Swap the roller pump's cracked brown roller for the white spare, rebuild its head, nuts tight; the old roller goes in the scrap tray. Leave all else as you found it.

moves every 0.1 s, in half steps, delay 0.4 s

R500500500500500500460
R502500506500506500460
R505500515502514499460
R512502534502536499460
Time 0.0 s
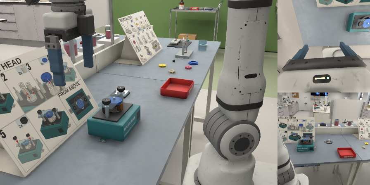C523 R467548385500600499529501596110e559494402

R517506551500562500460
R521510565501584502460
R522514566501596502462
R521516565500602500500
R519518563500606500500
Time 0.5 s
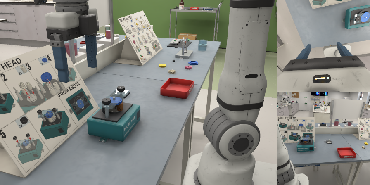C523 R469549391500600500553500585081e561494402

R517520560502608499500
R519520557502608499500
R518522555501606502500
R518522555501606502500
R521524556502606499500
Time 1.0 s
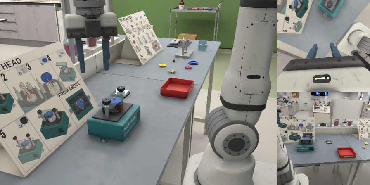C523 R474553407500600500598500517043e566494401

R519526557502606499500
R519530559502606499500
R520532561501606502500
R519534559500594500500
R517532551502578499500
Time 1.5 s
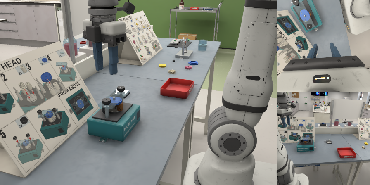C523 R479559422500600500569500428043e569494399

R512526538502554499500
R508516523502530499500
R503508509502514499500
hold
R500500500
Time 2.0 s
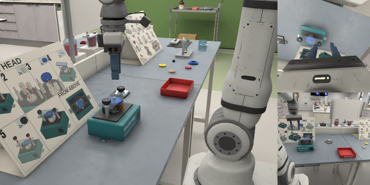C523 R484568436500600500493500400043e567494398

hold
hold
R494504502
R489510504
R478520510500504500500
R469530514
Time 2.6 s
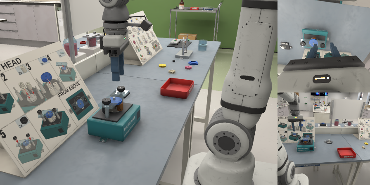C523 R485569438500600500483500401043e566494398

R465540515500506500500
R466546512
R476550509501504502500
R483556506
R491554505
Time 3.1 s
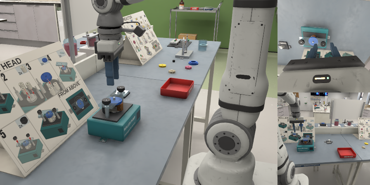C523 R479574441501600500481500402043e561494401

R495548504
R498536501
R500520500
R500508500
hold
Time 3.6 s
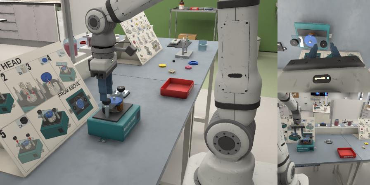C523 R474588443500600500479500402043e552494405

hold
R500500500500502500460
R500500500500502500460
R500500500500500500460
R500500500500500500465
hold
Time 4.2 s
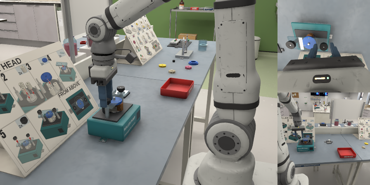C523 R474592443500600500479500402043e550494406

hold
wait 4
R500498500500450500500
R500498500499400498500
R500498500499378498500
R500498500499378498500
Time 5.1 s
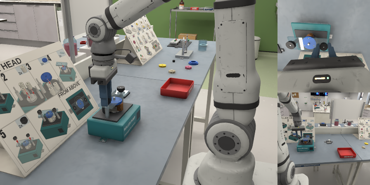C523 R474592443500600500478500402026e550494406

R500498500497376499500
R500498500497376499500
R500498500499378498500
R500498500499378498500
R500498500499376498500
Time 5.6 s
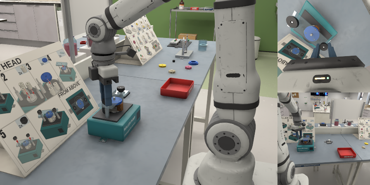C523 R474592443500600501554501416026e550494406

R500498500499376498500
R500498500499378498500
R502498499499378498500
R502498499501376497500
R502498499501376497500
